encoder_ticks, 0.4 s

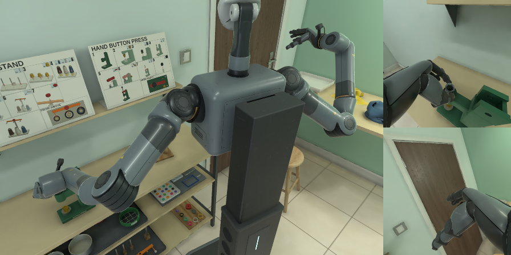R joints -36 38 82 121 -78 62 -143, 315 -501 637, 78 46 -42, 59 -75 29, 96, tips 17 -13 122, 29 106 123, 6 107 125, -18 107 121. L joints -46 56 18 98 57 -22 64, 339 658 171, 47 -33 -82, -46 -88 9, 11, tips 17 -27 124, 25 -64 125, 6 -45 65, -13 -42 58. Torso joints 809. Base. Camera -571 483 946, 75 -38 -54, -46 -89 -1
1635,2482,2983,3429,1157,2752,415,96,17,-13,122,29,106,123,6,107,125,-18,107,121,1528,2689,2257,3160,2697,1797,2777,11,17,-27,124,25,-64,125,6,-45,65,-13,-42,58,809,0,0,2048

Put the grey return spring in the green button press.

1635,2482,2983,3430,1156,2751,417,96,17,-13,122,29,106,124,6,107,125,-18,107,121,1527,2696,2255,3157,2712,1798,2773,17,17,-23,124,25,-68,125,6,-45,65,-13,-42,58,809,0,0,2048
